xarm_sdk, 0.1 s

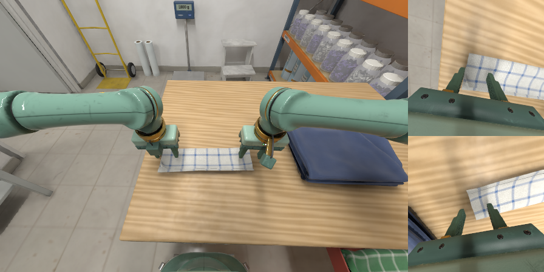R 439 -147 838, 9 6 -99, 2 100 6, 50. L 444 118 836, 8 -6 -100, 0 -100 6, 50. Base. Head 0 52. Camera 192 -1 1250, 61 0 -79, 0 -100 0
right.set_servo_cartesian([439.4, -147.5, 837.8, 176.3, 5.1, 178.7])
right.set_gripper_position(385)
left.set_servo_cartesian([443.6, 117.8, 835.6, 176.6, -4.6, 0.1])
left.set_gripper_position(386)
base.move(0.0, 0.0, 0.0)
head.move(0.0, 52.1)

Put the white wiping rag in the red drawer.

right.set_servo_cartesian([438.9, -141.4, 824.3, 176.3, 5.0, 180.2])
left.set_servo_cartesian([438.0, 123.9, 823.1, 176.6, -4.6, 1.6])
base.move(0.1, 0.1, 0.0)
head.move(-0.1, 52.1)
